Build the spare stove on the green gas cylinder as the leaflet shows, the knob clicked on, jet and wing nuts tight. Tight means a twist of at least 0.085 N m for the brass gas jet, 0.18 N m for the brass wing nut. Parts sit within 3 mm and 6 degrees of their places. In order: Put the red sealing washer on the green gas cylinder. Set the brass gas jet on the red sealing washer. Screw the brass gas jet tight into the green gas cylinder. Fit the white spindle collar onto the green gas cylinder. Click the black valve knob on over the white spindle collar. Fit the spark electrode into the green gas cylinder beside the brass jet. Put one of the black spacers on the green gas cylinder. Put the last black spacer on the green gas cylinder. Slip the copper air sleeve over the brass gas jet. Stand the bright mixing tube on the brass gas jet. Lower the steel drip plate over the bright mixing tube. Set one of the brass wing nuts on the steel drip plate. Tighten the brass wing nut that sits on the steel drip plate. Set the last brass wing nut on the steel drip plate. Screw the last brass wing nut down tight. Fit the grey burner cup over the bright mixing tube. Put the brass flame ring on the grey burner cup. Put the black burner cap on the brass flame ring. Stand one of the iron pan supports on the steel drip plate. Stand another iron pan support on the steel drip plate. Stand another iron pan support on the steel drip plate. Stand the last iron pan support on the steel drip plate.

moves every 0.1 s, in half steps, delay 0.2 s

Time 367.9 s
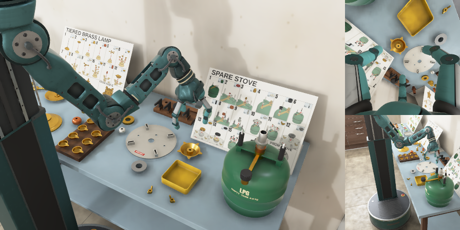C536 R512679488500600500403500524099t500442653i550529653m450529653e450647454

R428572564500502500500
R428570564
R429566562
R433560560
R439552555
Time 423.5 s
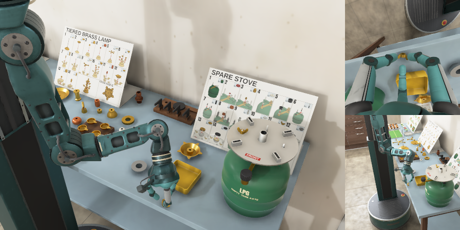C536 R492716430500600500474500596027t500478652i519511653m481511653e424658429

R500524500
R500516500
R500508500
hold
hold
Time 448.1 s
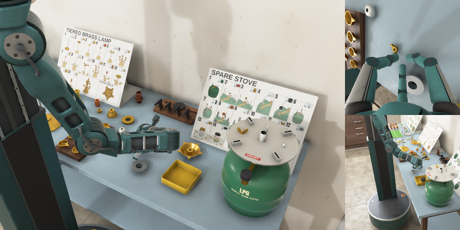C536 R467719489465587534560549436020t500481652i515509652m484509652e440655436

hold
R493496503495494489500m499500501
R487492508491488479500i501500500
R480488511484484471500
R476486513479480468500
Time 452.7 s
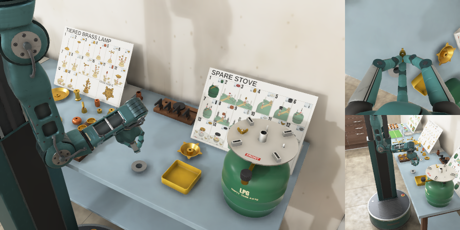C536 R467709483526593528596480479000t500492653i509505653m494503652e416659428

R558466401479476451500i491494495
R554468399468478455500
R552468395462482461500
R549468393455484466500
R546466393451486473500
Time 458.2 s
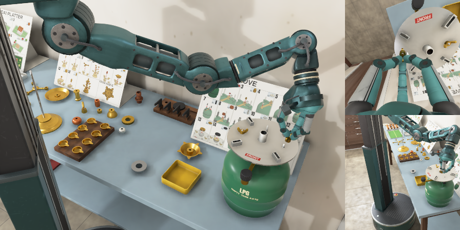C536 R583646432496600497475501597000t500492653i509505653m494504653e517607444

R500500496500502500500t501508496i491491494
Rt501508496i491491494
Rt501508496i491491494
Rt501508496i491491494
Rt501508496i491491494
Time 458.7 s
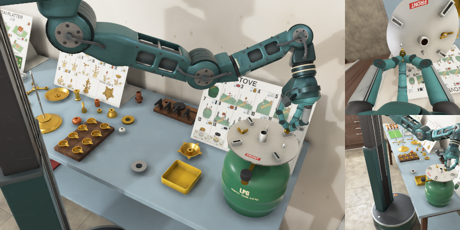C536 R584646438496600497471501596000t500492653i509505653m494504653e518607450

Rt501508496i491491494
Rt501508496i491491494
Rt501508496i491491494
Rt501508496i491491494
Rt501508496i491491494
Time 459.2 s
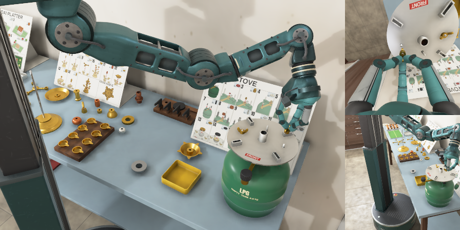C536 R584646438496600497472501596000t500492653i509505653m494504653e518607450

R500502500t501508496i491491494
R500516498t501508496i491491494
R500530494t501508496i491491494
R499532492500502500500t501508496i491491494
R500528494t501508496i491491494m504497498
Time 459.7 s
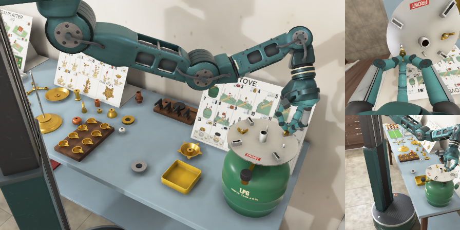C536 R584648438496600497472501596000t500492653i509505653m494504653e518607450

R500518496t501508496i491491494
Rt501508496i491491494
Rt501508496i491491494
Rt501508496i491491494
Rt501508496i491491494
Rt501508496i491491494
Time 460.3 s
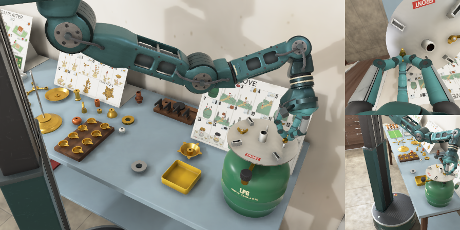C536 R584653437496600497472501596000t500492653i509505653m494504653e517610449

Rt501508496i491491494
Rt501508496i491491494
R500500500t501508496i491491494
R500504500504500498500t501508496i491491494
R500508498506500496500t501508496i491491494
R500514498t501508496i491491494
R500516498502500498500t501508496i491491494
R500512500502500500500t501508496i491491494
R500504500t501508496i491491494
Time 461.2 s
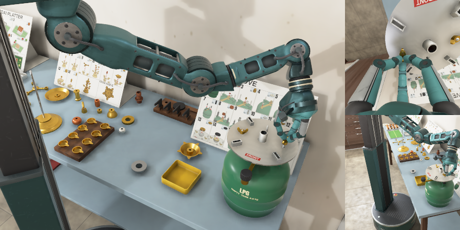C536 R584655436498600500472499596000t500492653i509505653m494504653e516612448

Rt501508496i491491494
Rt501508496i491491494
R500500500t501508496i491491494
R500504500t501508496i491491494
R500508500t501508496i491491494
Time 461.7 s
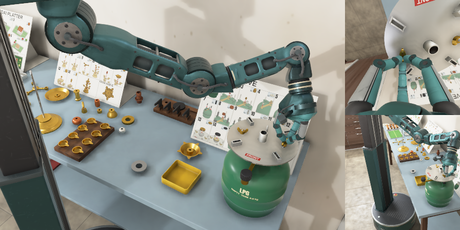C536 R584656436498600501472499596000t500492653i509505653m494504653e516612448

Rt501508496i491491494
Rt501508496i491491494
Rt501508496i491491494
Rt501508496i491491494
Rt501506497i493493495m503498498
Rt500502499i498498498m501499499
Rt500499500i501500500m499500500
Rt500499500i501501500m499501500
Rt500498500i501501500m498501500
Rt500497500i502501500m498501500
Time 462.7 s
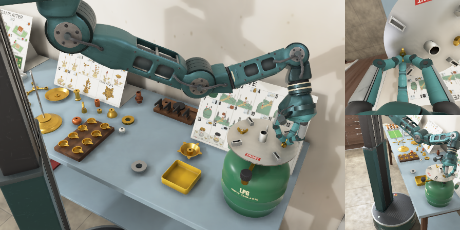C536 R584657437498600501472499596002t500491653i510506653m493504653e516613448

Rt500494500i505503500m494504500
Rt500489500i510506500m490506500
R500500500t500486500i516509499m486508500
Rt500487500i514508500m488507500
Ri507504500
Ri501501501
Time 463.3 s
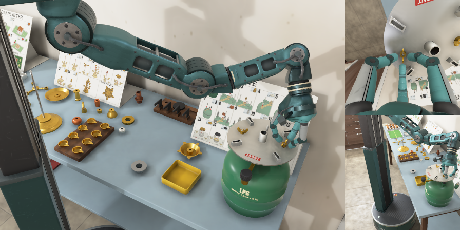C536 R584658436498600501472499596029t500477653i521512652m482511653e516613448

R500496500i498499500
R500484500
R500472500
R500470500
R500476500
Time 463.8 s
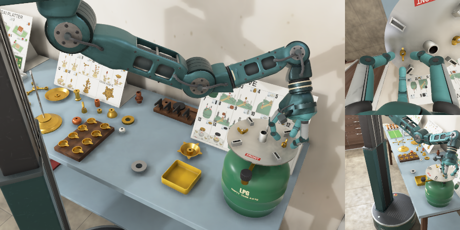C536 R584655436498600501472499596040t500471653i525514653m476514653e516612448

R506486502
R510496501500500498500
R512500501
R510502501500500498500
R506510500
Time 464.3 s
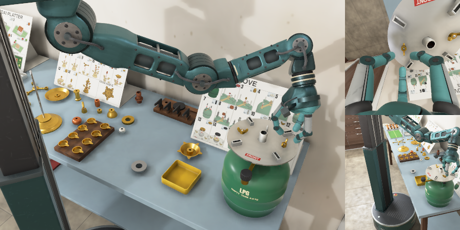C536 R585651437499600501472499596040t500471653i525514652m476514653e517609448

R502520500
R500524500
R502524500
R518514495
R531504490
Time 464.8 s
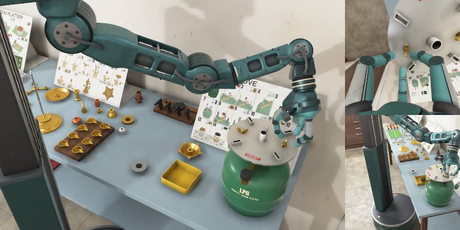C536 R587655437499600501472499596040t500471653i525514652m476514653e518609448

R528498478
R518496471
R503484488i496498499
R488474507
R470478496
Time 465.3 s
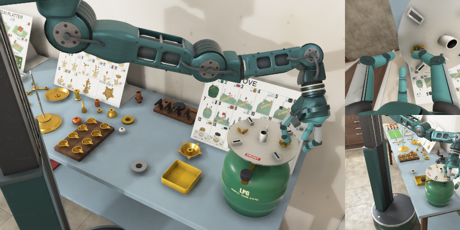C536 R592656433499600501473499596042t500471653i527516653m476514653e522599446

R460490475
R468506470
R484516477
R491522493i501500500
R495522508
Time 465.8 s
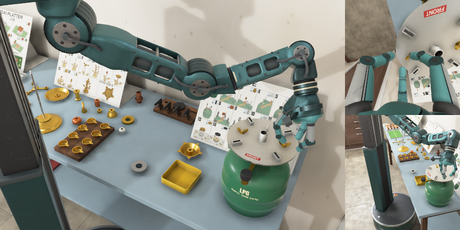C536 R585653429500600501472499596039t500471653i524514652m476514653e517611444

R496512528
R499502542
R521500536
R540500523
R544498495
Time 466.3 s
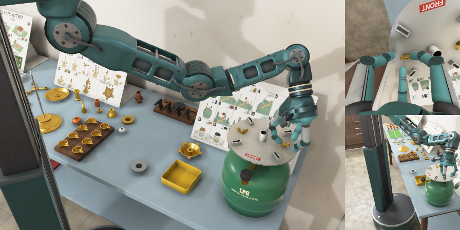C536 R584657434499600500472500596040t500471653i525514652m476514653e515614446

R534498471i496498499
R513486483i494497499
R490472499i492495498
R471476490i494497499
R462490473i499499500
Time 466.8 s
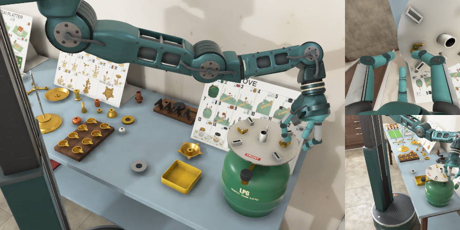C536 R591654434499600501473499596041t500471653i526515653m476514653e521600446

R468506470i501501500
R482518479
R491522493
R494520506
R496512528
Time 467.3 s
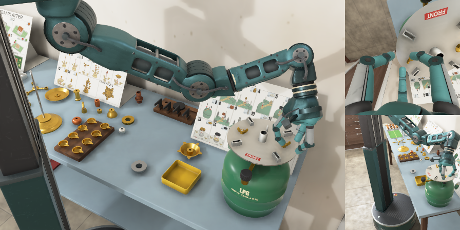C536 R584655428500600501472499596039t500471653i524514652m476514653e516613443

R501504542
R521500538
R540500523
R544500495
R534496473
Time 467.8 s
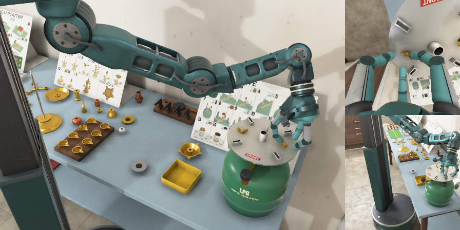C536 R586657435499600500472499596041t500471653i527515653m476514653e517611447

R513484485i495497499
R494472500498500498500i492495498
R488480507i493496498
Ri498499500
Ri501500500
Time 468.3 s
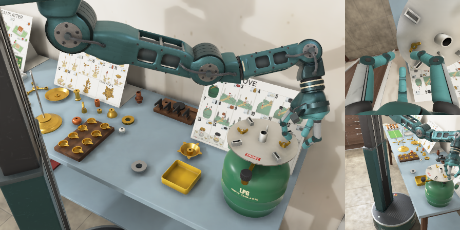C536 R591653434500600500473500596040t500471653i524514652m476514653e521601447

hold
hold
hold
R480496481
R463494467
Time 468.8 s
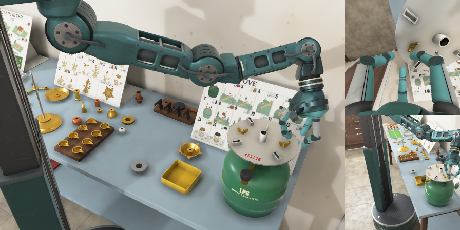C536 R591653434500600500472500596039t500471653i524514652m476514653e520603447

R467506468
R482516477
R491522493
R495522508
R496512528
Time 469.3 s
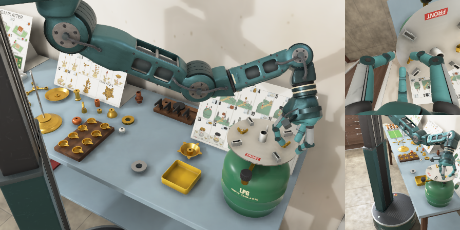C536 R584655428500600500472500596039t500471653i524514652m476514653e516613444

R501504540
R521500538
R540500525
R544498497
R534496473
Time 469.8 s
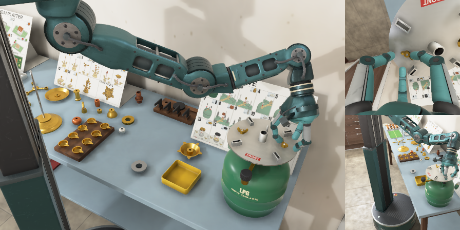C536 R586657435499600500472500596041t500471653i526515653m476514653e516612447

R513484483i495497499
R492472497i492496498
R471476490
R460490475i498499500
R468506472i501500500
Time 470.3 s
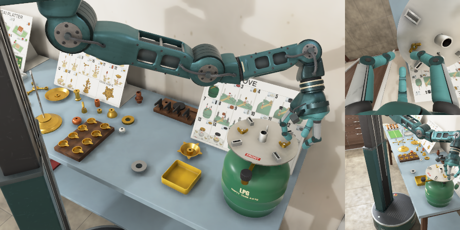C536 R590653433500600500472500596039t500471653i524514652m476514653e521602446

R484518479
R491522493
R494520506
R496512526
R499504542
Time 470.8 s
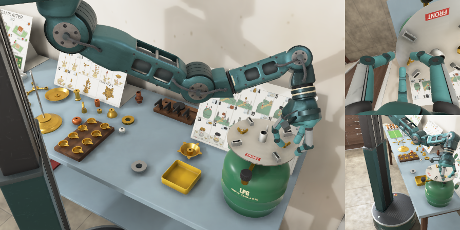C536 R584656429500600500472500596039t500471653i524514652m476514653e516614443

R519500539
R540500523
R546500496
R536498473
R513484483i495497499
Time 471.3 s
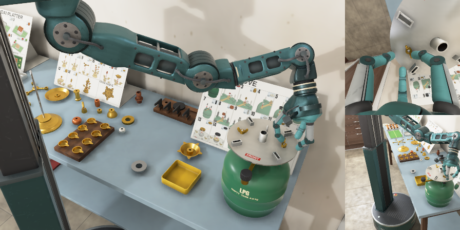C536 R589657436499600500472500596042t500471653i528516653m476514653e518608447

R490472497i492496499
R471478490i495497499
R460488475i499499500
R468504472
R482518479i501501500
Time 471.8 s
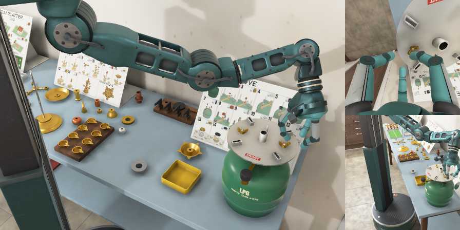C536 R588653432500600500472500596039t500471653i523513653m476514653e519606446

R491524493
R494522506
R496512526
R501502542
R521498538
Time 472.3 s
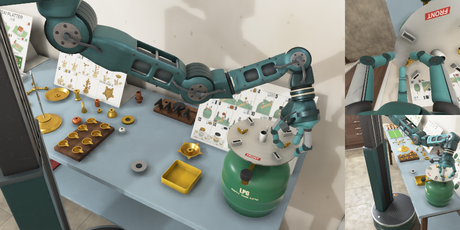C536 R584657429499600500472500596040t500471653i524514653m476514653e515614444

R540500523
R544500497
R534496473
R513484483i495497499
R492472497i492495498
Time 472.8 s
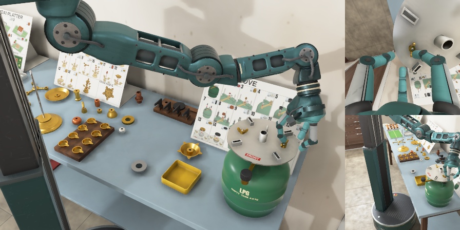C536 R591657435499600500472499596044t500471653i529517654m476514653e520603447

R471476490i493496498
R460488473i498499499
R468506470i501500500
R482518479
R492524495
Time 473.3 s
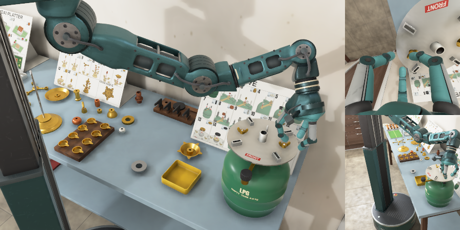C536 R586653430500600500473500596038t500471653i523513652m476514653e518609445

R494520506
R496512526
R499504542
R521500538
R542500525
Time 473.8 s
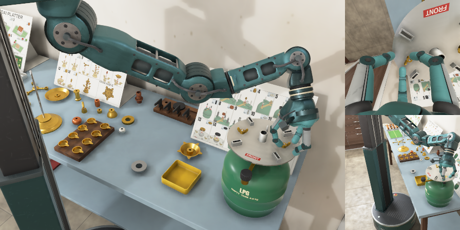C536 R584657432500600500472500596039t500471653i524514652m476514653e515615445

R544500497
R534496473
R513484483
R492472501i493496498
R487480509
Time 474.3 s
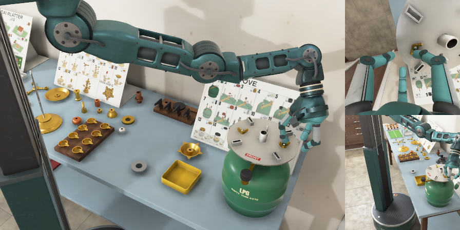C536 R592657434499600500472500596043t500471653i529517654m476514653e521600446

Ri499499500
hold
hold
hold
hold
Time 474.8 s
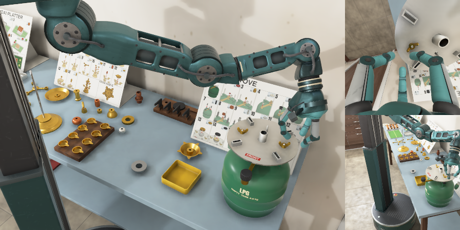C536 R590653435500600500472500596039t500471653i524514653m476514653e520603447

R482496481
R465494467
R467506468
R482516477
R491522493
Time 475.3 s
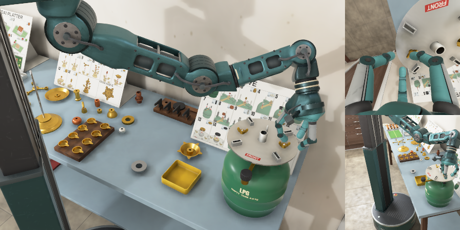C536 R586653430500600500472500596039t500471653i524514653m476514653e518609445

R494520506
R496512528
R501504542
R521500538i501500500
R540500523
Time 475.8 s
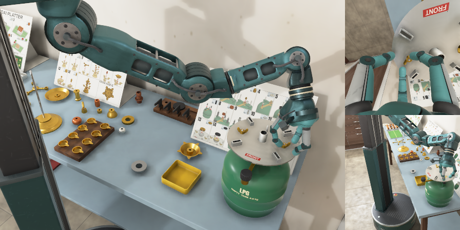C536 R584657432500600500472500596039t500471653i524514653m476514653e515615445

R544500495
R534498473
R513484483i495497499
R492472497i492495498
R471476490i493496498
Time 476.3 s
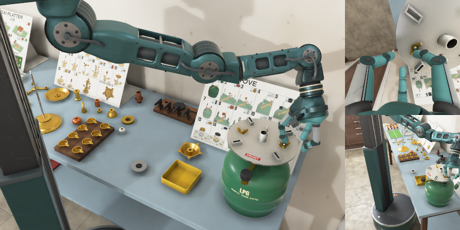C536 R592657434499600500472499596044t500471653i530517654m476514653e521600446

R460488473i498499499
R468506470i501500500
R482518479
R492524495
R494520506
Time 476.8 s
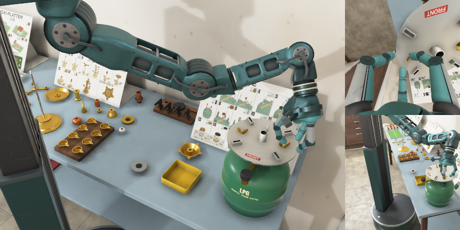C536 R585654429500600500472500596039t500471653i523513652m476514653e517612444

R496512522
R497504532
R507500536
R520500531
R533500517i501501501
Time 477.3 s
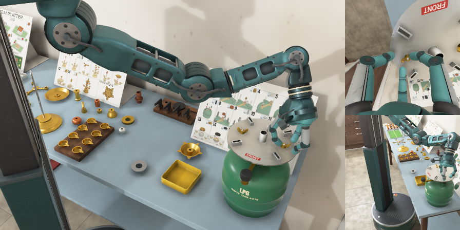C536 R584658433500600500472500596039t500471653i524514652m476514653e515615446

R538500503i499500500
R530498496i496498499
R520500494i492495498
R514500495i487493497
R514500495i484491496
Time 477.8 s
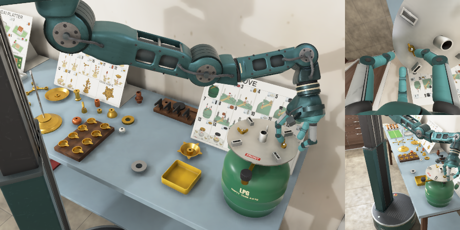C536 R590657435498600500472500596048t500471653i535520655m476514653e520603447

Ri482490495
Ri480488494
Ri478487493
Ri477486492
R512500495i475486492
